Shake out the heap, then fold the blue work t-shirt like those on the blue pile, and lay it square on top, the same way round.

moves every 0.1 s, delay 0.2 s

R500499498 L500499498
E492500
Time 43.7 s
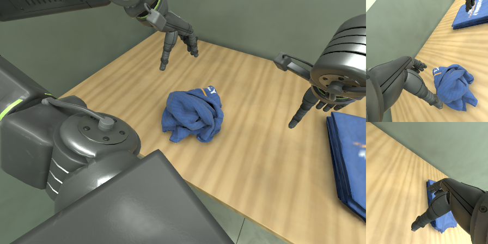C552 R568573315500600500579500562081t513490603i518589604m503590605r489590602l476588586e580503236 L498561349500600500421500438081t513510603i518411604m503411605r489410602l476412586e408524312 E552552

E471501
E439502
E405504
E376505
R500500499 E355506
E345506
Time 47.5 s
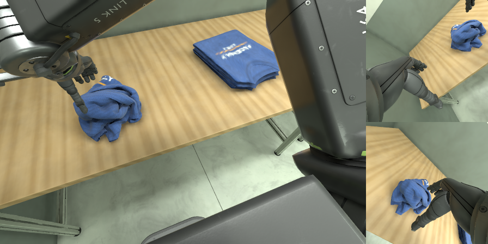C554 R443572324500600500466500594081t513490603i518589604m503590605r489590602l476588586e523502311 L390560268500600500534500406081t513510603i518411604m503411605r489410602l476412586e398524172 E480554

hold
hold
hold
E503499
E521496
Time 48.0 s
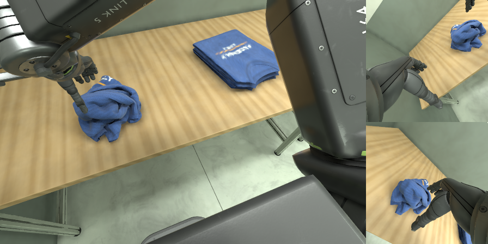C554 R443572324500600500466500594081t513490603i518589604m503590605r489590602l476588586e523502311 L390560268500600500534500406081t513510603i518411604m503411605r489410602l476412586e398524171 E480554

E552490
E583484
E600480
E594481
E567486
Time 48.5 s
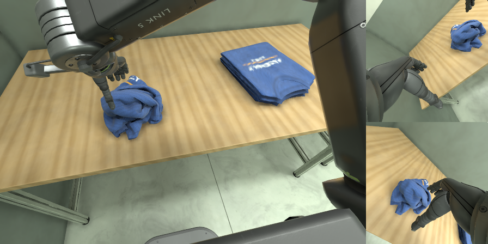C552 R463573333500600500486500599081t513490603i518589604m503590605r489590602l476588586e539503304 L400561290500600500514500401081t513510603i518411604m503411605r489410602l476412586e386524194 E492552

hold
hold
hold
hold
hold
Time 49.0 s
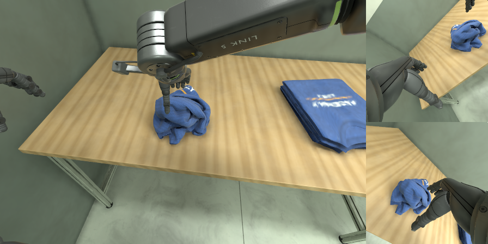C549 R493574339500600500515500599081t513490603i518589604m503590605r489590602l476588586e557504289 L420561316500600500485500401081t513510603i518411604m503411605r489410602l476412586e380525227 E509549

hold
R501505499t500501500i500499500m500499500r500499500l500499500
R501513499t500506502i500497501m500498500r500497500l500498501
R500523500t500501501i500499501r500498500l500499501
R500531501t500509502i500495501r500495500l500497502
R499538501t500519503i500489503m500496501
R500543501t500503500i500497500m500495500r500496500l500499501e497530520
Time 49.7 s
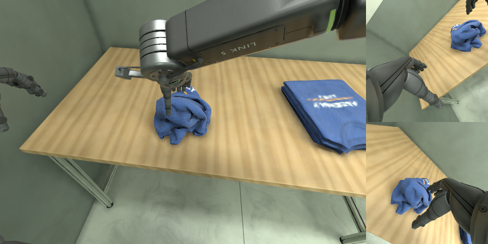C549 R493578339500600500515500599081t513493604i518587605m503588605r490587602l476587587e556506291 L420561316500600500485500401081t513510603i518411604m503411605r489410602l476412586e380525227 E509549

R500546501t500498499i500502499r500496500l500497502e503540524
R500547501t500494498i500502498m500496499r500495500l500496502e504545525
R500547501i500498498m500495500r500495500e503546522
R499546501t500500499i500496498m500495500r500495500l500497501e501546519
R499544501501499501500t500503499i500499499m500495500r500496500l501496502e501543515
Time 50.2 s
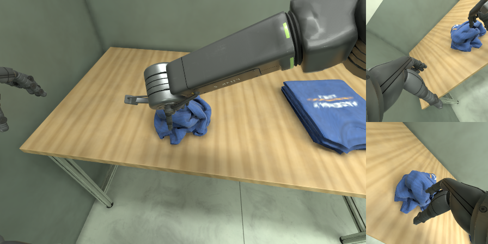C549 R493595340500600499515500599069t513499606i517580607m503582605r490581602l476582589e556518298 L420561316500600500485500401081t513510603i518411604m503411605r489410602l476412586e380525227 E509549

R500540501t500504500i500497500m500495500r500496500e502540512
R500533500t500505500m500496500l500497501e501533509
R500525500t500507500i500496500m500498500r500495500l500495501e501530507
R500515499500500500500t501518500i500490500m500496500r500495500l500495501e501519504
R501507499t500502500i500499500m500499500r500499500l500499500
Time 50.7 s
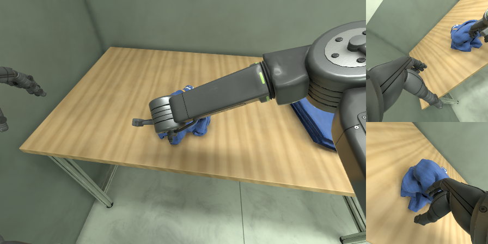C549 R492614341500600500514500599058t513503605i517574605m503574605r490574602l477576591e557537305 L420561316500600500485500401081t513510603i518411604m503411605r489410602l476412586e380525227 E509549

Rt500496500i500502500r500503500l500503500
Ri500505500
Rl500501500
hold
hold
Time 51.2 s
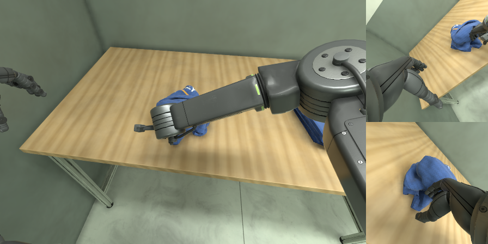C549 R492617341500600500514500599053t513507605i517572605m503573605r490573602l477575592e557539305 L420561316500600500485500401081t513510603i518411604m503411605r489410602l476412586e380525227 E509549

hold
R501498498
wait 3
R501500499
R501502500
R501504500
R501506500
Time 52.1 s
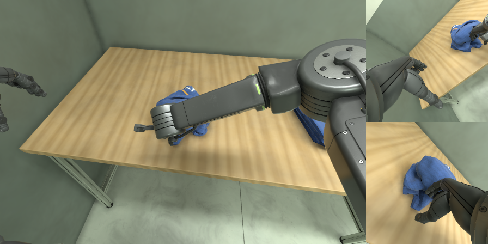C549 R492616341500600500514500599055t513506605i517573605m503573605r490574602l477575592e557539305 L420561316500600500485500401081t513510603i518411604m503411605r489410602l476412586e380525227 E509549

R501507500
R501507500
R501507500
R501506500e501508501
R501507500e502510501
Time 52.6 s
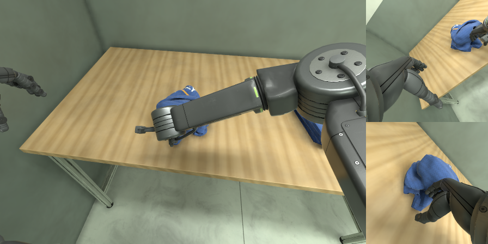C549 R493619341500600500514500599055t513506605i517573605m503573605r490574602l477575592e557541306 L420561316500600500485500401081t513510603i518411604m503411605r489410602l476412586e380525227 E509549

R501507500e502510501
R501507500e501509501
R501506500
R501507500
R501507500
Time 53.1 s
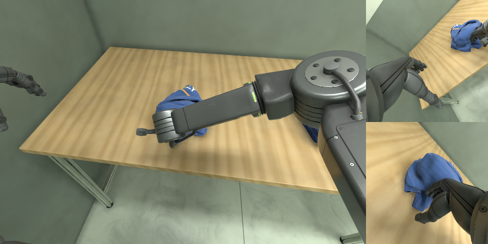C549 R493621341500600500514500599055t513506605i517573605m503573605r490574602l477575592e557544306 L420561316500600500485500401081t513510603i518411604m503411605r489410602l476412586e380525227 E509549

R501507500
R501507500
R501507500e499511501
R501507500e500512501
R501507500
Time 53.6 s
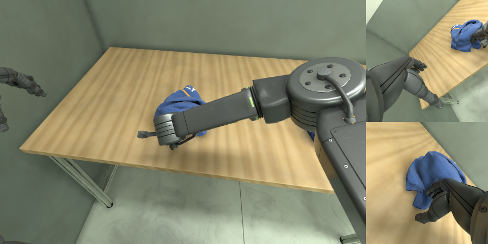C549 R493625342500600500514500599055t513506605i517573605m503573605r490574602l477575592e557547306 L420561316500600500485500401081t513510603i518411604m503411605r489410602l476412586e380525227 E509549

R501507500
R501507500
R501508500
R501499499m500502501
hold
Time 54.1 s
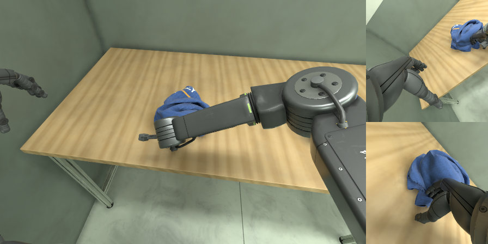C549 R493628343500600501514499599054t513506605i517573605m503572605r490574602l477575592e557550307 L420562316500600500485500401081t513510603i518411604m503411605r489410602l476412586e380525227 E509549

hold
hold
hold
Rm500502501
hold
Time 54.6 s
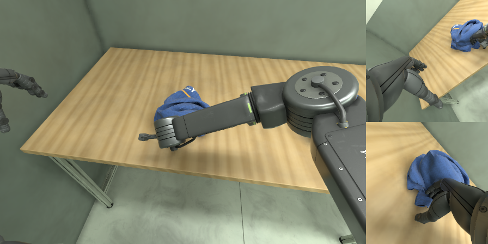C549 R493628342500600501514499599055t513505605i517573605m503573605r490574602l477575592e557550306 L420562316500600500485500401081t513510603i518411604m503411605r489410602l476412586e380525227 E509549

R501501499
Rm500501500r500496500l500496500
Rt500511500i500495500m500497500r500494500l500495500
Rt500501500i500499500m500498500r500498500l500499500
Rt500507500i500496500m500497500r500497500l500498500
Rt500498500i500499500r500501500l500501500
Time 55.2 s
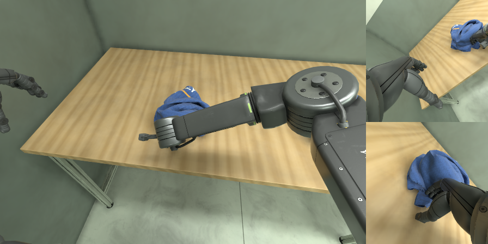C549 R493628342500600501514499599049t513510605i517571606m503572605r490570602l477570592e557550307 L420562316500600500485500401081t513510603i518411604m503411605r489410602l476412586e380525227 E509549

R501502498
Rt500501500i500497500m500495500r500498500l500498500
Rt500509499i500496500m500498500r500495500l500495500
Rt500501500i500499500r500498500l500499500
R500501499t500507499i500496499m500497500r500496500l500497500
Rt501517496i500489498m500493499r500495500l500495500
Rt500501500i500496500m500495501r500497500l500497500
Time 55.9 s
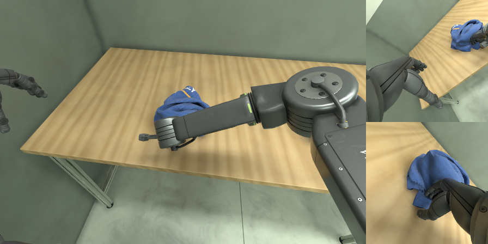C549 R493628342500600501514499599041t513514605i517567606m503569605r490567602l477568592e557550306 L420562316500600500485500401081t513510603i518411604m503411605r489410602l476412586e380525227 E509549

R501501498m500496501
Rt500503500i500498500m500499500r500496500l500497500
R501502498t501516496i500492498m500496499
Rt500497500i500502500m500497500r500501500l500501500
Rt499494502i500501501m500496501r500499500l500499500
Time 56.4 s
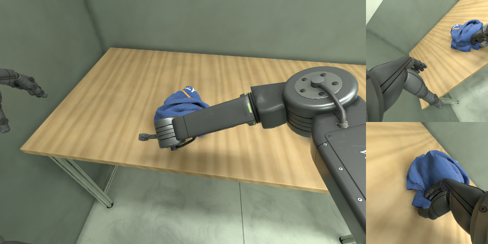C549 R493628343500600501514499599023t513526603i517558604m503565604r490561602l477562592e557550306 L420562316500600500485500401081t513510603i518411604m503411605r489410602l476412586e380525227 E509549

Rt499491502
Rm500496501
Rt501507499i500497500m500498500r500496500l500496500
Rt502517496i500492498m500496499r500496500
Rt502521494i500490498m500495499
Rt502525489i500487496m500491498r500497500l500498500
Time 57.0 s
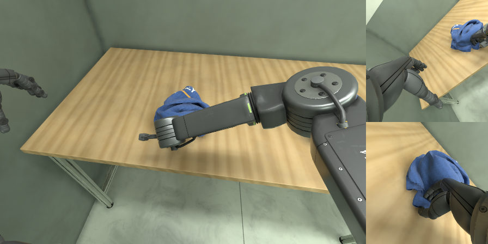C549 R493628343500600501514499599024t513523604i517558605m503562605r490559602l477559592e557550306 L420562316500600500485500401081t513510603i518411604m503411605r489410602l476412586e380525227 E509549

Rt502519491i500489496m500492498r500497500l500497500
Rt503523486i499483493m500490497r500496500l500497500
Rt503522486i499482493m500492498l500497500
R500502498t503521487m500492498r500497500l501497500
Rt503517490i500482493m501493498r500498500
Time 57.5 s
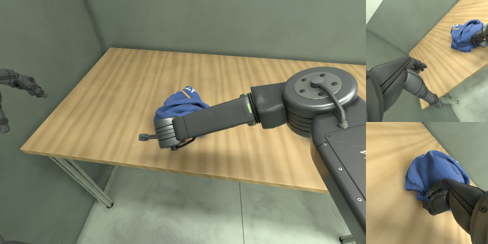C549 R493628343500600501514499599002t514540599i517553604m503555603r490554602l476556592e557550306 L420562316500600500485500401081t513510603i518411604m503411605r489410602l476412586e380525227 E509549

Rt502514493i499484495m501494499r500498500l500498500
Rt501510496i499486496m500496499r500498500l500498500
Rt503520488i499480492m500492497
R501502498t504523485i499478491m500491497r500498500l500498500
Rt504526482i499476489m500490496
hold
Rm501490496r500499500
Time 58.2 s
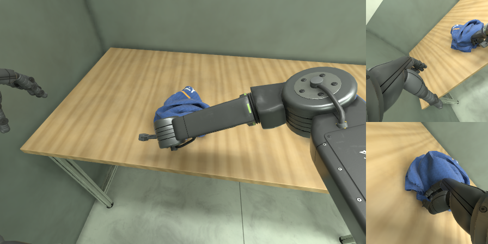C549 R493628343500600501514499599000t515541600i519553605m503553604r490549602l477550592e557550307 L420562316500600500485500401081t513510603i518411604m503411605r489410602l476412586e380525227 E509549

R501501498t505526481i500475489r500499500
R501502498l500499500
Rm500490496r500499500
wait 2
Rm501489496r500499500
hold
Rt505527481
R501496499500500500500i500474489
R501490499501500500500
R502480499502500500500r500499500l500499500
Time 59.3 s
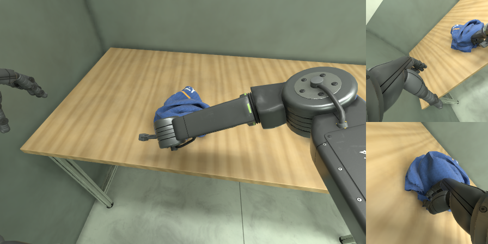C549 R493628343500600501514499599000t514542600i516554605m503553604r490548602l477549592e557550307 L420562316500600500485500401081t513510603i518411604m503411605r489410602l476412586e380525227 E509549

R503468499503500500500m500489495r500498500
R504456500504500499500i499473487e500463496
R504448501505500499500t505528480e500453493
R505444502507499499500e497445489
R506443503509498499500e503448486
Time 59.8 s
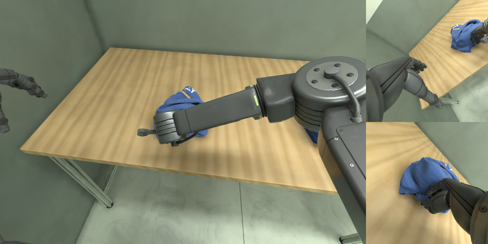C549 R494617343500600504514496599000t514541600i517554606m503552604r490546602l477548592e558540305 L420562316500600500485500401081t513510603i518411604m503411605r489410602l476412586e380525227 E509549

R508442504511496499500m501489495e508455485
R509443505513494500500e514462484
R510443506513494500500
R511444507514493500500
R512443508513494500500
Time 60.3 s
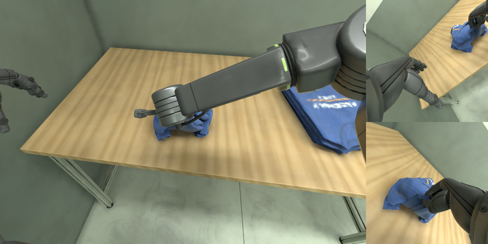C549 R496593345501598519509481598000t514542600i517554606m503552604r490546602l477548592e562521299 L420562316500600500485500401081t513510603i518411604m503411605r489410602l476412586e380525227 E509549

R512443509514493500500
R513444510514494500500
R513444510514493499500
R513445510514493500500
R514444510514493500500
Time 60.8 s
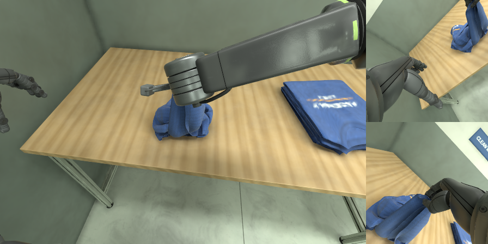C549 R501570350498593538500462593000t514542600i517554606m502552605r490546602l477548592e571510291 L420562316500600500485500401081t513510603i518411604m503411605r489410602l476412586e380525227 E509549

R514445510514494500500l500499500
R513444510514494500500
R512444509513495501500e516487482
R512444509513495502500e517492485
R512444508512496502500e517495487
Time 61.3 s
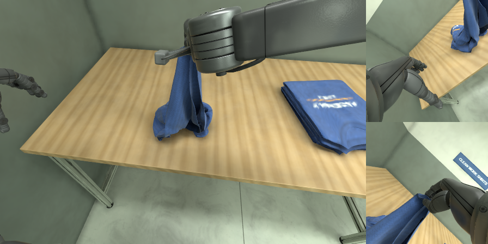C549 R505549355494585553492447584000t514543600i517554606m502552605r490546602l477547592e579506285 L420562316500600500485500401081t513510603i518411604m503411605r489410602l476412586e380525227 E509549

R512444508512496502500e515498489
R512444509512496502500e513497488
R512444509513496503500e511496489
R511444509513496503500e509496490
R512444508513496503500i499472487e507496491
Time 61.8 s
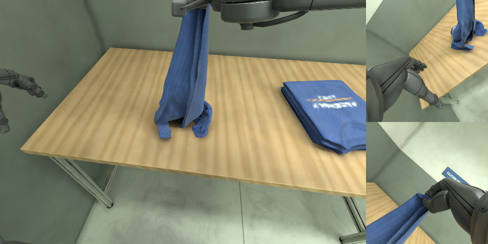C549 R510524360488573567488432572000t515543600i517554606m502552605r490546602l477547592e586503278 L420562316500600500485500401081t513510603i518411604m503411605r489410602l476412586e380525227 E509549

R511444508512496503500
R512444508513496503500
R512444509513496503500m501488495
R512444509513496503500
R511446508512496503500r500499500
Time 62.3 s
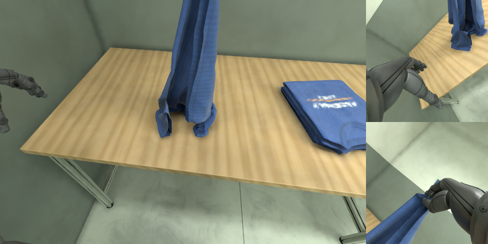C549 R514500364481560578487420558000t515543600i518554606m502552605r490546602l477547592e589501275 L420562316500600500485500401081t513510603i518411604m503411605r489410602l476412586e380525227 E509549

R510449507511497503500t503526481i498471487l500499500
R508456506510497502500
R507465504508498502500r500499500
R506476503506498501500t504527480i498470486m501494497e496497500
hold
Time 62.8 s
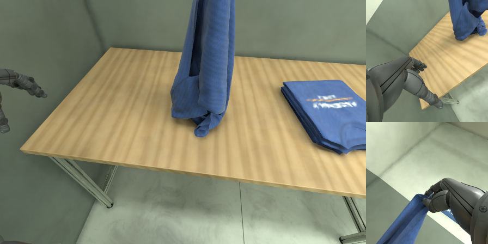C549 R517479369475546585487411545000t515544600i518555606m502546603r490545602l476546592e587500275 L420562316500600500485500401081t513510603i518411604m503411605r489410602l476412586e380525227 E509549

hold
R501498498r500499500
Rl500499500
hold
hold
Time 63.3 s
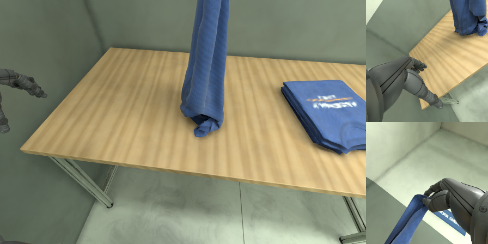C549 R518475369474543586487410541000t516544600i519555607m503545602r490544602l476546592e587500274 L420562316500600500485500401081t513510603i518411604m503411605r489410602l476412586e380525227 E509549

hold
hold
hold
R502499497
hold
